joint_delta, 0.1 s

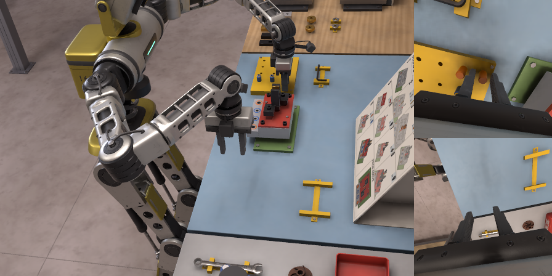R joints 97 64 -80 112 -81 104 -41, 395 -280 1079, 0 0 -100, 100 1 0, 40. L joints 86 48 -98 96 -94 80 -129, 464 228 916, 0 0 -100, 3 -100 0, 30. Torso joints 442. Base. Camera 670 -1291 2017, -24 72 -65, 97 22 -12

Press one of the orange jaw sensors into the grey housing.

L500500500501499499501500 B500500500
